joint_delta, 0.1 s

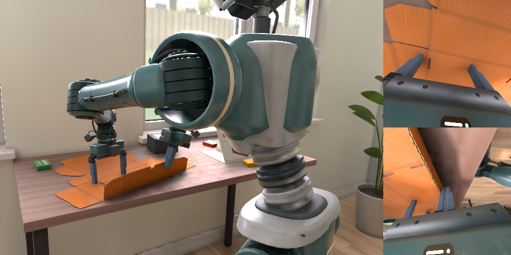R joints 88 41 -112 112 -93 50 -20, 396 -85 62, 1 35 -94, -100 1 -1, 0. L joints 79 7 -103 52 94 -75 47, 545 56 15, -8 0 -100, 2 -100 0, 110. Torso joints 344. Base. Camera -316 641 410, 63 -75 -20, -76 -65 4

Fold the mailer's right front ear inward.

R494583444614262460620500 L480488494475504499476501 B500500500
